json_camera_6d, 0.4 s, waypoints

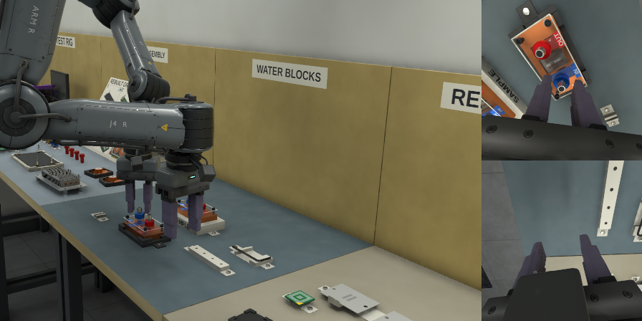R -113 130 1057, -3 97 25, 70 -16 70, 50. L -243 112 1303, -3 97 25, -100 -4 3, 29. Base. Camera 505, 3 -97 -25
{"right": {"position": [-0.113, 0.130, 1.057], "rotation": [-0.714, -0.197, 0.672, 0.699, -0.155, 0.698], "gripper": 0.050}, "left": {"position": [-0.243, 0.112, 1.303], "rotation": [-0.044, 0.246, -0.968, -0.999, -0.041, 0.035], "gripper": 0.029}, "base": [0.000, 0.000, 0.000]}

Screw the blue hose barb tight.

{"right": {"position": [-0.113, 0.130, 1.057], "rotation": [-0.714, -0.197, 0.672, 0.699, -0.155, 0.698], "gripper": 0.050}, "left": {"position": [-0.242, 0.113, 1.301], "rotation": [0.480, 0.231, -0.846, -0.877, 0.090, -0.473], "gripper": 0.029}, "base": [0.000, 0.000, 0.000]}
